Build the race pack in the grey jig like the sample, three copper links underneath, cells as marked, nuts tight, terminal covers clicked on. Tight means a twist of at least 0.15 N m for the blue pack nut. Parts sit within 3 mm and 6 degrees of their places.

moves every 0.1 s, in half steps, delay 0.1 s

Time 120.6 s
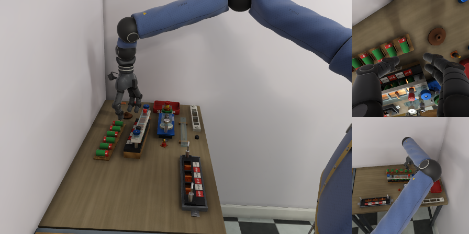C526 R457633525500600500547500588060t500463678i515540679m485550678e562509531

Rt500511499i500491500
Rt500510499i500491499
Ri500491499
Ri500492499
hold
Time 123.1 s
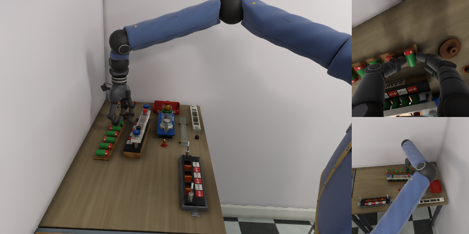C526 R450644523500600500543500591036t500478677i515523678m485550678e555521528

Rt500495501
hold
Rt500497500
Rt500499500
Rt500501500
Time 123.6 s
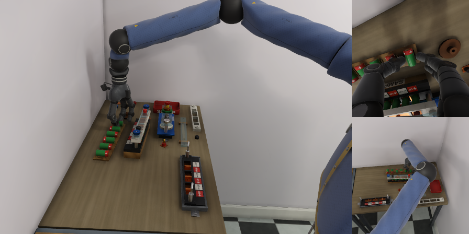C526 R450644523500600500542500591037t500477676i515523678m485550678e555521528

Rt500502500
Rt500503500
Rt500502500
Rt500500501
Rt500499500
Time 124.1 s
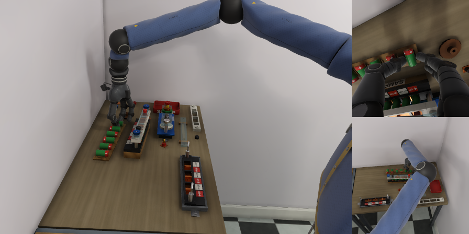C526 R450644523500600500542500591035t500479677i515523678m485550678e555521528

hold
hold
R502498498
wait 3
Rt500504500i500494500
hold
hold
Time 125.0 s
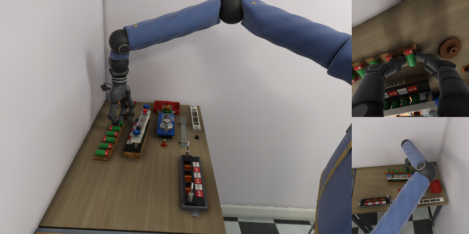C526 R450644523500600500542500591032t500480677i515520678m485550678e555521528

Rt500503500i500495500
Rt500504499i500492499
Rt500506499
Rt500507498i500490497
Ri500490496
Rt500508497
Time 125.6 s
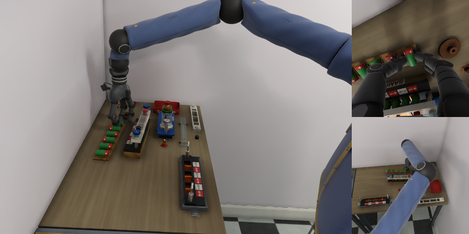C526 R450644523500600500543500591030t500481677i515519679m485550678e555521528

hold
hold
R500490498
R500480498
R502462498500506500500
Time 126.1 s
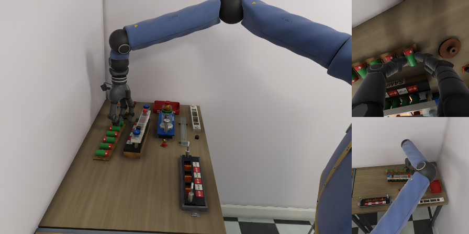C526 R450643523500600500542500591030t500482677i515519679m485550678e555520528

R502446496500514500500
R500420496500524500500
R502398496500534500500
R508392492500542500500
R518396484502546498500e514448488
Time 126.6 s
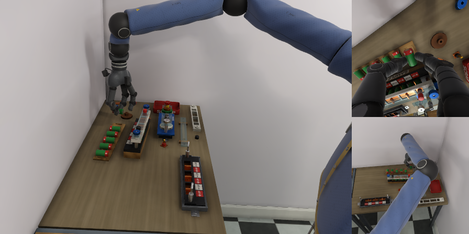C526 R451623523499600500561501579030t500482677i515519679m485550678e560509529

R534412471502548498500e522440492
R551428457500550500500e536440505
R567456447500552500500e544456519
R579480439500554498500e545482533
R589500431498558498500e543508545
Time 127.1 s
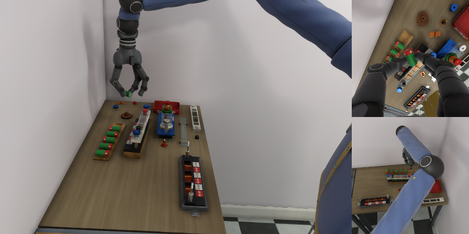C526 R464605512499600501591500541030t500482677i515519679m485550678e572495533

R593512426498562498500e543518547
R593516424498560498500e537522543
R593516426500556498500e534506531
R595518426500552498500e532478513
R597518422498548498500e530464500
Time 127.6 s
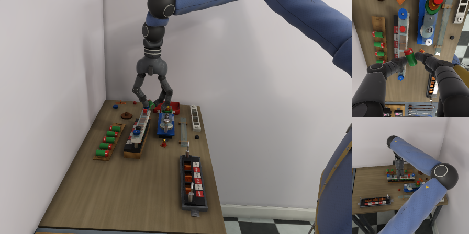C526 R489609493499600501599501486030t500482677i515519679m485550678e584494542

R597520422498536498500e526482506
R595522424498522498500e518504514
R591532429e508518516
R581540435498502498500e500522514
R555546455e492528512
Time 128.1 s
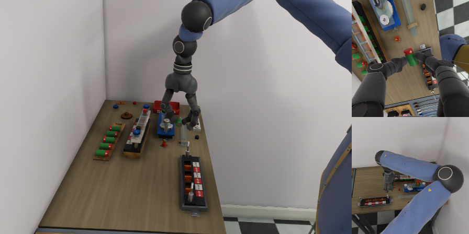C526 R515616473499600501593501463030t500482677i515519679m485550678e587493544

R528542474e488530510
R510534492e492526510
R504524502
R502516504
R502516502
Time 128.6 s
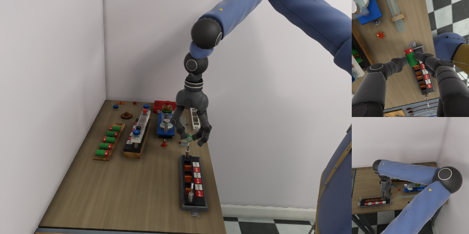C526 R520625469500600500593500463030t500482677i515519679m485550678e585497545

R500518500
R500518496
R500514492
R500508490
hold
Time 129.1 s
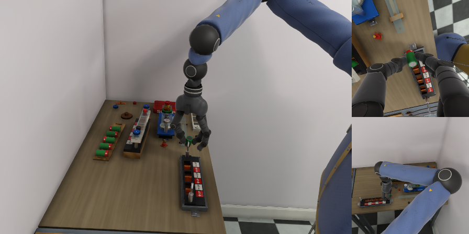C526 R520630470500600500593499463030t500482677i515519679m485550678e583501545

hold
R500486500
R500468502
R502442500e524466498
R502420494e528454494
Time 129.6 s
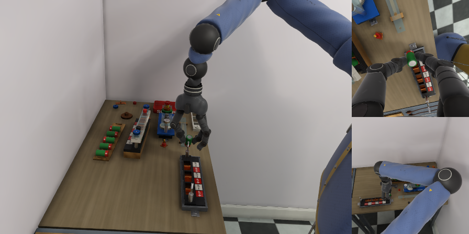C526 R520626470500600500593500463030t500482677i515519679m485550678e586497545

R500416484496500498500e526460494
R500428472492500498500e522472498
R501448456488500496500
R501470442486500496500
R499494432484500496500
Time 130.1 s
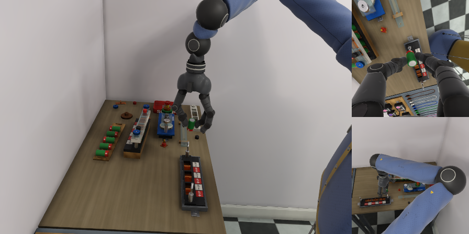C526 R521608462502600493593496463030t500482677i515519679m485550678e590490544

R499514422480502494500
R501536410478502494500e462556505
R502552400476500496500e454566501
R502560400482500496500e444566491
R501560408490500498500
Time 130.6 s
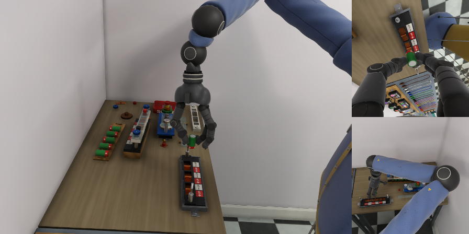C526 R520616438507597475592484464030t500482677i515519679m485550678e577503542

R501558434e448568487
R503556464
R502550486
R502536496
R502518498
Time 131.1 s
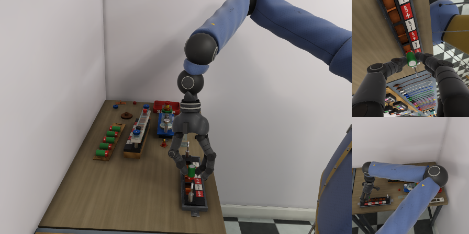C526 R521632427508596472592483465030t500482677i515519679m485550678e567516539

hold
R500498498
hold
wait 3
R500500498500500502500
R500504498500502504500
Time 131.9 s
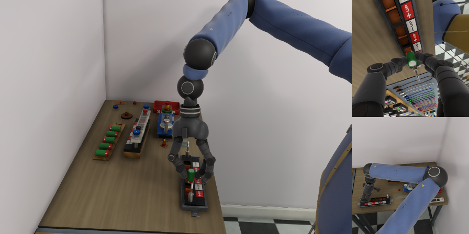C526 R521633427507596472592483465030t500482677i515519679m485550678e567517539

R500506498500502504500
R500508500498500504500
R500508500
R500508498
R500510496
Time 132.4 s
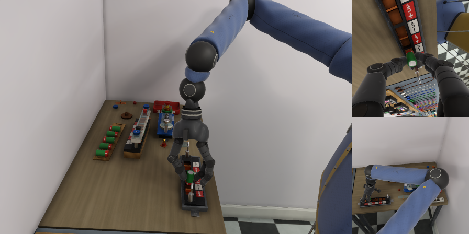C526 R520636427504596471592485464030t500482677i515519679m485550678e568520541

R502510496
R502508498
R500508498
R500506498
hold
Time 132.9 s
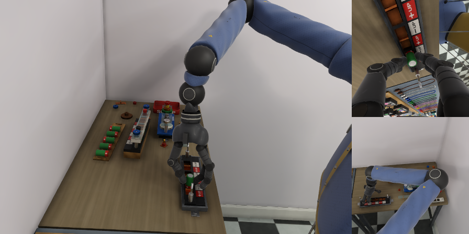C526 R520639427504596471592485465030t500482677i515519679m485550678e567521541

R502500498
hold
hold
Rt500494500i500503500
Rt500492499i500505500
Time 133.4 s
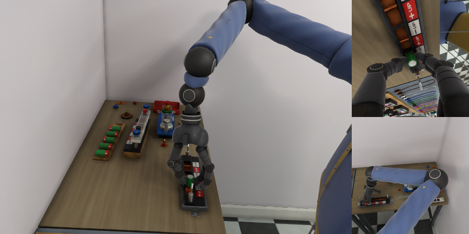C526 R520640427504596471592485464030t500482677i515519679m485550678e567522541

Ri500506500
Ri500503500
Rt500501500i500500499
Rt500503501i500498499
hold
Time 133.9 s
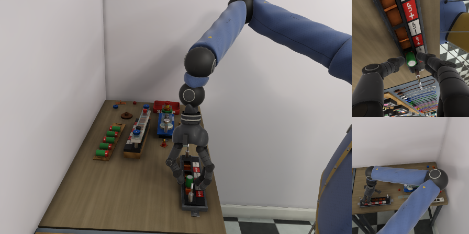C526 R520639427504596471592485464038t500476676i515523678m485550678e567522541

hold
Rt500501500
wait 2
R500484498
R498468498
R494450504502494502500e514462500
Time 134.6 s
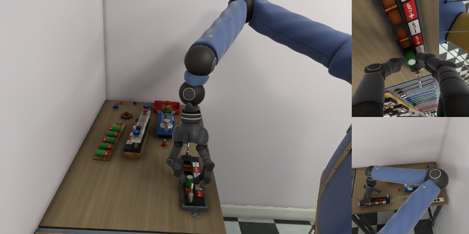C526 R520636427504596471592485464036t500478677i515523678m485550678e568520541

R486438516502486504500e520450500
R467438539504476508500e526450502
R447448563506468510500e526454502
R435458581508458512500e522456498
R429464587508452512500e516456492
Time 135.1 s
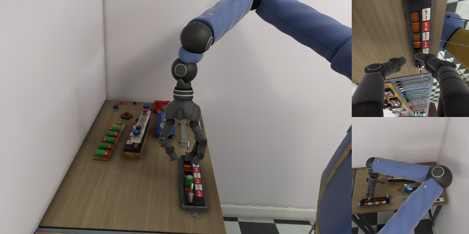C526 R509622441503597476599494489036t500478677i515523678m485550678e574506541

R427470589510448512500e508456486
R427472589512444514500e502458480
R427472587512442514500e498456474
R427472589512442512500e493458468
R427472589512442510500e487460464
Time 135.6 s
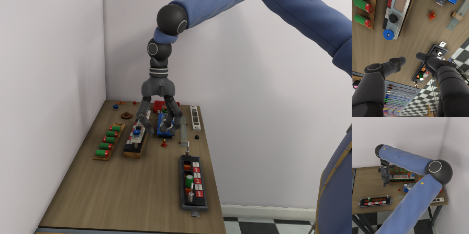C526 R488614467502599486591504542036t500478677i515523678m485550678e575494535

R427472589512442508500e483462460
R427474589512444508500e479466456
R427474589512448506500
R429476587512454506500e469492463
R433482583510458504500e466516477
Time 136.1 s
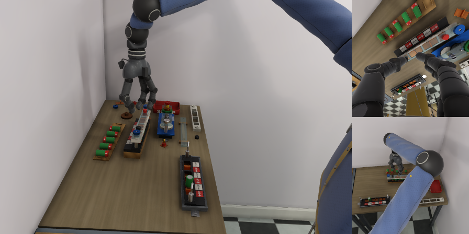C526 R470608490501600494562504579036t500478677i515523678m485550678e571486526

R439504577508468502500e462532483
R445526565506478502500e458552493
R457550549506488502500e460564501
R471572536
R484584520
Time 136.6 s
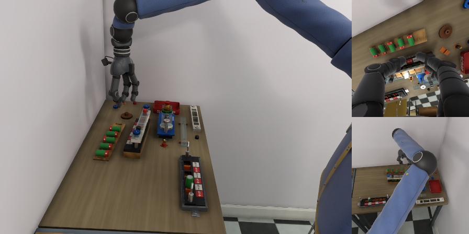C526 R455616510500600499542501591036t500478677i515523678m485550678e560497523

R492586506e478582522
R498566498e484572522
R502542498
R502516496
hold
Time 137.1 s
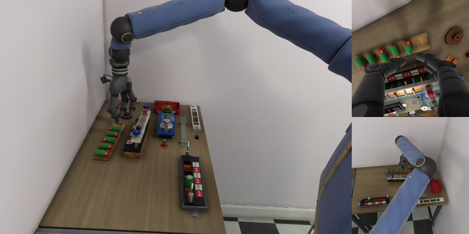C526 R453632511500600500542500591036t500478677i515523678m485550678e557510526

hold
hold
hold
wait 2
R492502498
R482510498
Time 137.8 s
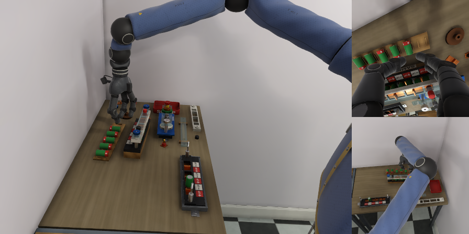C526 R453632511500600500542500591036t500478677i515523678m485550678e557510526

R480522498
R486532498
R494536498
R500536498
R502528498
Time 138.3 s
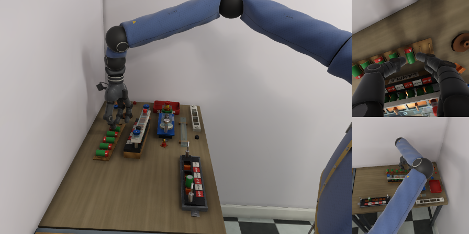C526 R449641511500600500542500591036t500478677i515523678m485550678e553516524

R502518498
R500506498
hold
hold
Rt500504500i500494500
Rt500507500
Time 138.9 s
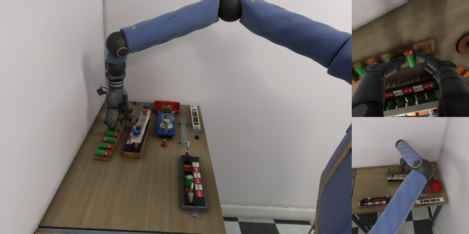C526 R449644511500600500542500591034t500479677i515521678m485550678e552518524

Rt500506500
Ri500495499
R502498498t500505499i500491498
Rt500505498
Rt500505497i500490497
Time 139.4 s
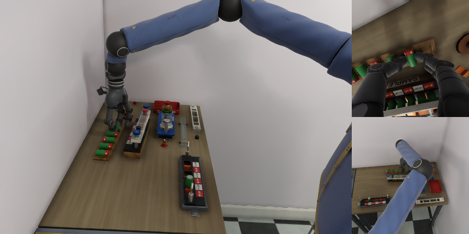C526 R449644511500600500542500591030t500482678i515519679m485550678e552518524

Rt500505496i500489496
Rt500505496
hold
hold
R500490496
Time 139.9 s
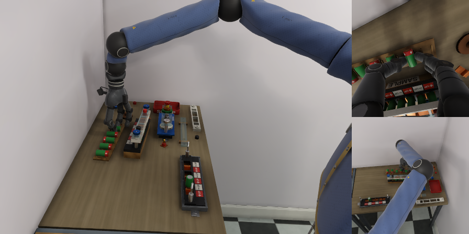C526 R449644512500600500542500591030t500481675i515518679m485550678e552518524

R500480498
R502462498
R502444498
R506420494
R514402488
